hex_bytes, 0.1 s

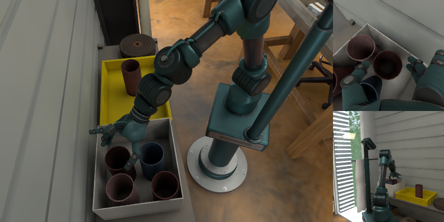R -160 654 299, -51 74 -44, -71 -6 71, 93, tips 0 -57 144, 35 103 129, 12 55 146, -12 54 147, -35 103 129. Camera 853, 0 82 58, 100 0 0

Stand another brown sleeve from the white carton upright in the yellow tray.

7BC7F984B80080080040C800800800800800800800800800800800800800800800
